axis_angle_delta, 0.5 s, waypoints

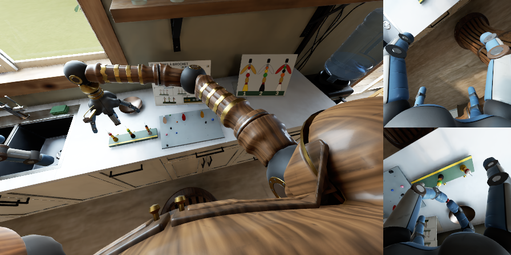R 616 239 185, -1 -1 -100, 95 31 -1, 6, tips 0 -13 162, 116 0 177, 0 12 162, -115 0 177. L 265 361 484, 0 0 -100, 15 -99 0, 195, tips 0 110 179, 110 0 179, 0 -110 179, -110 0 179. Base. Camera 102 -17 750, 52 -17 -84, -30 -95 0

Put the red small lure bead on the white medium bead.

right position: -1.2 7.6 -1.3; rotation: 0.04 -0.04 1.00 5.5; gripper: 0.0; thumb: 0.0 0.2 -0.1; index: 0.0 0.0 0.0; middle: 0.0 -0.4 -0.3; ring: 0.0 0.0 0.0
left position: 0.0 0.0 0.0; rotation: -0.91 -0.40 -0.08 0.1
base: 0.0 0.0 0.0
